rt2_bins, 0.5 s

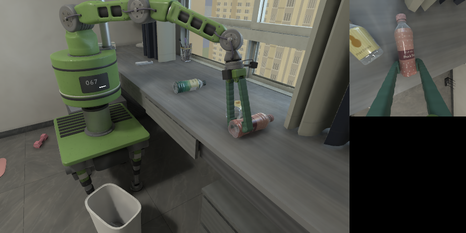R 853 393 844, 32 -3 -95, 94 -7 33, 61. Camera 1323 -187 1279, -75 45 -49, 52 85 -1

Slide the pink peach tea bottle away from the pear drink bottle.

0 128 126 127 129 128 121 109
